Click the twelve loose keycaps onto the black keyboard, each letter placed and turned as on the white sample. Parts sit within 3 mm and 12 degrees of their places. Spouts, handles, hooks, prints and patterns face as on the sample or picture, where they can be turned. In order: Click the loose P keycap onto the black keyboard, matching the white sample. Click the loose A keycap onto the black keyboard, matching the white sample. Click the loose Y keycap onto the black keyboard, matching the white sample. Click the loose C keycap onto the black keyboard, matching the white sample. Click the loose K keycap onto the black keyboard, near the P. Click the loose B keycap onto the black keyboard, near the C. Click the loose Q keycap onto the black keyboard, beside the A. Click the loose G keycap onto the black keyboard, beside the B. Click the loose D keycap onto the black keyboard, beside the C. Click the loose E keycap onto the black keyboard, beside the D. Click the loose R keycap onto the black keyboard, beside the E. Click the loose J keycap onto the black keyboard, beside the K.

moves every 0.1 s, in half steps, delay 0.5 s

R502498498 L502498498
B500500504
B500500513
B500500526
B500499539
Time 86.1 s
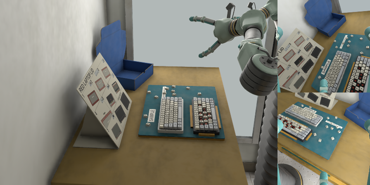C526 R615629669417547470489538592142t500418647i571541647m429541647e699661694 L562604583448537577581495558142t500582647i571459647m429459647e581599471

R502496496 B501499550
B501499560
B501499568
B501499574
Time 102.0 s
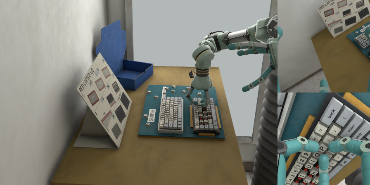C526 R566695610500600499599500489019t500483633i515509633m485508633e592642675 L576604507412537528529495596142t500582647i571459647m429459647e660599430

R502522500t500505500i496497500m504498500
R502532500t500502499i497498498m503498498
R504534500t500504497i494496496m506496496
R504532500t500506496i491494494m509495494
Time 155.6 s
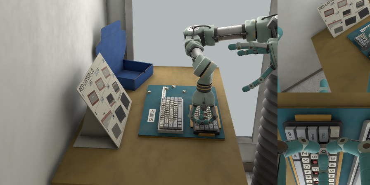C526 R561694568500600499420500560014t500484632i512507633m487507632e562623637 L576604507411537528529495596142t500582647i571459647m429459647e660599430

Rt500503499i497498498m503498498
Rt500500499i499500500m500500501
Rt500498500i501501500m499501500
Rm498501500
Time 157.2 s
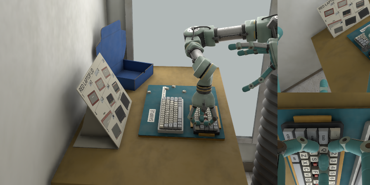C526 R561695568500600500421500561019t500482632i515508633m485508633e562624637 L576604507411537528529495596142t500582647i571459647m429459647e660599430

R500492506t500505500i495497500m504498500
R502498502t500504500i496497500m505498500
R502504502t500504500i496497500m504498500
R502510500t500504500i495497500m504497500
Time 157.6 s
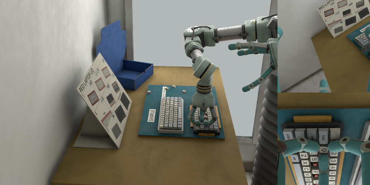C526 R561695568500600500421500561018t500482632i515508633m485508633e562624637 L576604507411537528529495596142t500582647i571459647m429459647e660599430

R502524500t500504501i495497500m504497500
R504536500t500504500m504497500
R504538502t500501500i499499500m501500500
Rt500502498i496497497m504498497
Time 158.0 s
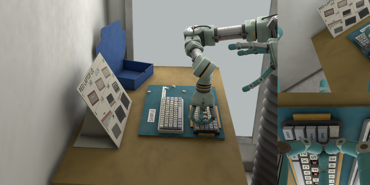C526 R561694568500600500421500561006t500489632i509505633m491506633e562623638 L576604507411537528529495596142t500582647i571459647m429459647e660599430

Rt500504498i493496496m507496496
R504534504t500505498i492495496m508495496
hold
R506526504t500503500
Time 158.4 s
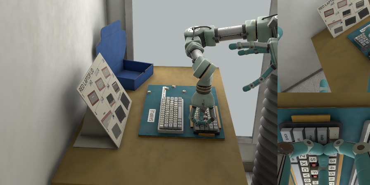C526 R560695568499600499421500561000t500492632i506504633m492504632e562624637 L576604507411537529529495596142t500582647i571459647m429459647e660599430

R506496504t500499501i498498500m503499500
R506466506t500492502i506503502m495503502
R502456516502500500500t500486504i512506503m489507503
R496456530498500504500i512506502
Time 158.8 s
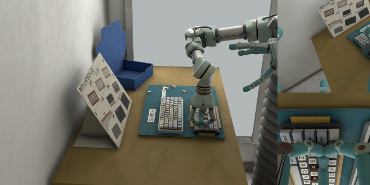C526 R560696568499600499421500561000t500493630i505504630m493504629e562625637 L576604507411537528529495596142t500582647i571459647m429459647e660600430

R490472560498500508500t500493501i508504501
R481480588496500510500
R469486614498500512500
R463490632500502512500
R461492640502502512500
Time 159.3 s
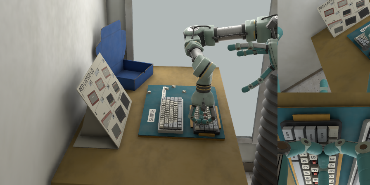C526 R560693568500600500421500561010t500486632i510506632m489506631e562622638 L575605506412537528529495596142t500582647i571459647m429459647e660599430

R461494642502502510500
R461496642504500508500
R461496642504500506500
R461498642506502502500
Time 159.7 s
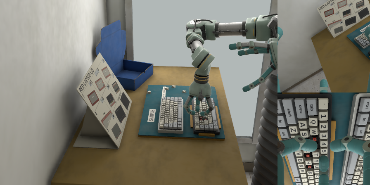C526 R558689579495600498421497561025t500479633i518510633m482510633e567618652 L576604507411537529529495596142t500582647i571459647m429459647e660599430

R461498642
R459500642504502496500
R459500642502500492500
R459506642502500490500
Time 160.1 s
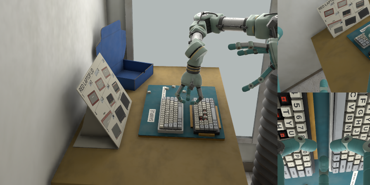C526 R550688606488599499422491562026t500479633i518510633m482510633e579615672 L576604507412537529529495596142t500582647i571459647m429459647e660599430

R459514640500500488500
R463526630498502488500
R467536614498502490500
R477544586498500492500
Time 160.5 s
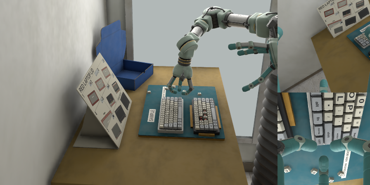C526 R543688631488599502422490562026t500479633i518510633m482510633e592612684 L576604507412537528529495596142t500582647i571459647m429459647e660599430

R484546558498500494500
R494532530
hold
hold
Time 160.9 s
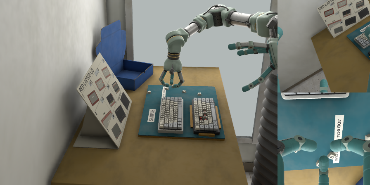C526 R536691656495600501422496562026t500479633i518510633m482510633e597611688 L576604507412537528529495596142t500582647i571459647m429459647e660599430

hold
hold
hold
R502498498
